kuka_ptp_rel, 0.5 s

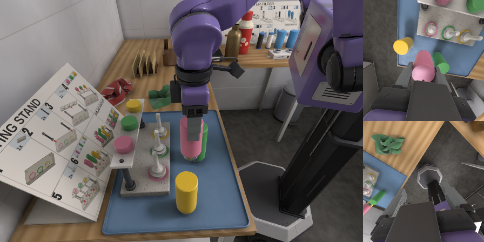R joints 154 34 59 105 105 110 -135, 394 -117 380, 0 0 -100, -41 -91 0, 94. L joints 160 -9 -37 115 41 -66 -7, 400 425 230, 0 0 -100, 36 -93 0, 53. Torso joints 743. Camera 317 741 529, 25 -71 -66, -95 -32 -1

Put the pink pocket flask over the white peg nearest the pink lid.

R: PTP_REL {A1 0.13, A2 0.19, A3 0.00, A4 0.19, A5 -0.01, A6 0.02, A7 0.03}
L: PTP_REL {A1 -9.72, A2 7.01, A3 1.16, A4 -20.76, A5 0.83, A6 -9.16, A7 8.88}
L: GRIP(43.4)
